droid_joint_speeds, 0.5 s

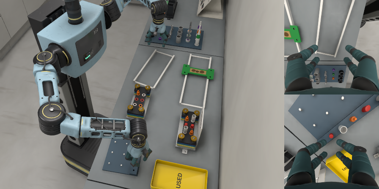R joints 89 51 -100 84 90 -78 -37, 533 -295 78, 0 0 -100, 34 94 1, 23, tips 18 -20 131, 19 20 131, -19 19 131, -19 -19 131. L joints 112 104 -104 140 -88 99 -128, 296 355 171, 0 0 -100, -96 -27 0, 67, tips 19 41 131, 19 -41 131, -19 -41 131, -19 41 131. Torso joints 729. Base. Camera 798 -768 1115, -31 58 -75, 88 47 1

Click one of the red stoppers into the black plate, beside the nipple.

[-0.14, -0.03, -0.03, -0.04, -0.07, 0.15, 0.00, 0.79, 0.000, 0.000, 0.000, 0.000, 0.000, 0.000, 0.000, 0.000, 0.000, 0.000, 0.000, 0.000, 0.00, 0.00, 0.00, 0.00, 0.00, 0.00, 0.00, 0.39, 0.000, 0.000, 0.000, 0.000, 0.000, 0.000, 0.000, 0.000, 0.000, 0.000, 0.000, 0.000, 0.000, 0.000, 0.000, 0.000]
